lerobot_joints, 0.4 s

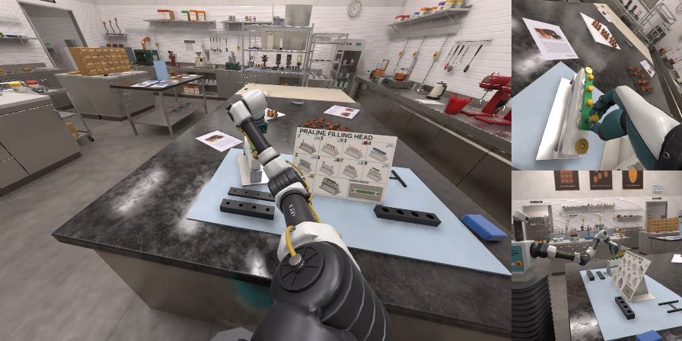R joints 47 57 74 18 -98 40, 434 -699 215, 0 0 -100, 37 -93 1, 7, tips 15 36 124, 24 57 125, 6 58 125, -10 43 56, -22 42 51. Torso joints 346. Base. Head -58 34. Camera 56 -82 564, 41 -70 -58, -85 -53 3
{"j1.pos": 47.2, "j2.pos": 57.3, "j3.pos": 73.9, "j4.pos": 17.7, "j5.pos": -98.3, "j6.pos": 40.5, "grip.pos": 7, "thumb_x.pos": 15.2, "thumb_y.pos": 35.7, "thumb_z.pos": 124.0, "index_x.pos": 23.8, "index_y.pos": 56.7, "index_z.pos": 124.8, "middle_x.pos": 5.9, "middle_y.pos": 58.4, "middle_z.pos": 124.8, "ring_x.pos": -10.5, "ring_y.pos": 43.2, "ring_z.pos": 55.7, "little_x.pos": -22.0, "little_y.pos": 41.9, "little_z.pos": 50.6, "t1.pos": 346.2, "forward.pos": 0.0, "left.pos": 0.0, "turn_left.pos": 0.0, "pan.pos": -58.2, "tilt.pos": 34.3}

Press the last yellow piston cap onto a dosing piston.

{"j1.pos": 46.2, "j2.pos": 57.4, "j3.pos": 74.2, "j4.pos": 18.4, "j5.pos": -97.9, "j6.pos": 41.2, "grip.pos": 0, "thumb_x.pos": 17.5, "thumb_y.pos": 57.3, "thumb_z.pos": 115.2, "index_x.pos": 21.4, "index_y.pos": 45.9, "index_z.pos": 120.5, "middle_x.pos": 5.5, "middle_y.pos": 46.7, "middle_z.pos": 118.7, "ring_x.pos": -10.2, "ring_y.pos": 42.6, "ring_z.pos": 56.0, "little_x.pos": -21.6, "little_y.pos": 41.9, "little_z.pos": 50.6, "t1.pos": 346.2, "forward.pos": 0.1, "left.pos": 0.0, "turn_left.pos": 0.0, "pan.pos": -58.2, "tilt.pos": 34.3}
